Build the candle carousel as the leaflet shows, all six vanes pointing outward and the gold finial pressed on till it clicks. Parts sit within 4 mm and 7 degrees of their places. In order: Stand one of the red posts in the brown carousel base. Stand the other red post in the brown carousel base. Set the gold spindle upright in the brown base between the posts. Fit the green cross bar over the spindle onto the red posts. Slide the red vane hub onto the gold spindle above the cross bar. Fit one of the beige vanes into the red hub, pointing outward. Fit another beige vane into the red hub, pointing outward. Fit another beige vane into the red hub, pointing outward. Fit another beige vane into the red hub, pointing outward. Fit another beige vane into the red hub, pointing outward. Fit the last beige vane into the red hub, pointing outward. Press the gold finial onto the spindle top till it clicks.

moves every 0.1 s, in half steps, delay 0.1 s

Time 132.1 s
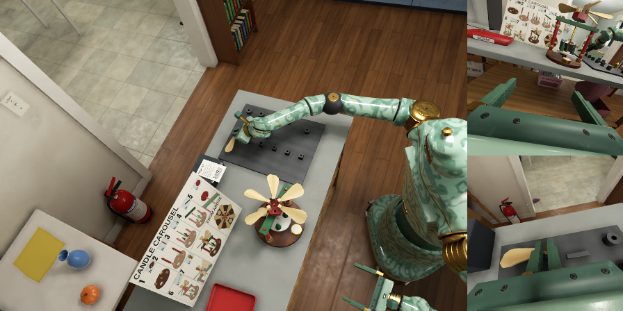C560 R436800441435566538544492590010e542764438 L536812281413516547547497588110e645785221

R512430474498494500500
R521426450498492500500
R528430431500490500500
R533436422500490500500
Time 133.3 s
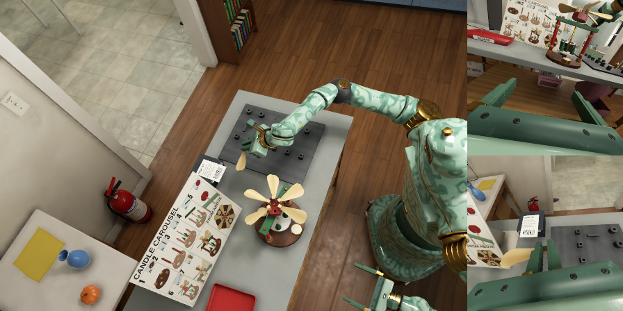C560 R453762397428565522526495596010e545740433 L536812281413516547547497588110e645785221

R538454412498490500500
R538456412498490500500
R535456410498490500500
R535458408498490500500
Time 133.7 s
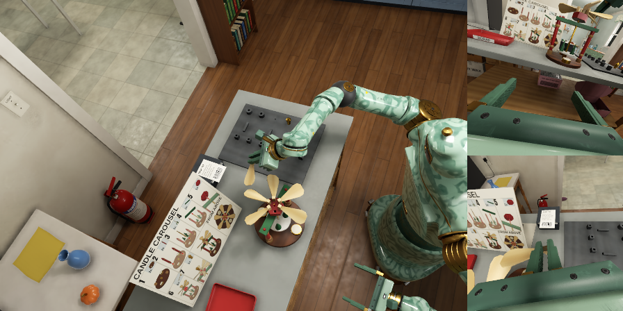C560 R461752378426565516519497598010e546733423 L536812281413516547547497588110e645785220

R535462408498490500500
R535468406498490500500
R535476404498490500500
R534490402498490500500
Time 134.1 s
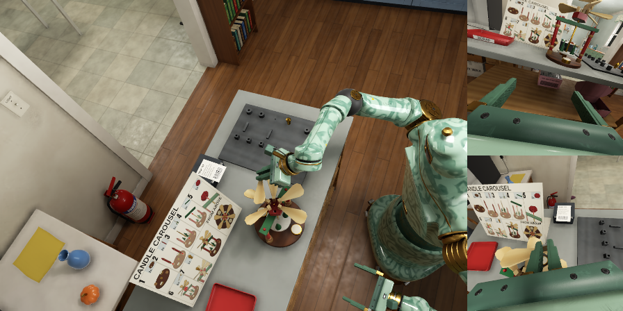C560 R469744357425566510511498599010e548728409 L536812281413516547547497588110e645785220

R533506406498490500500
R523522422498490500500
R516534441498492500500
R509534464498494500500
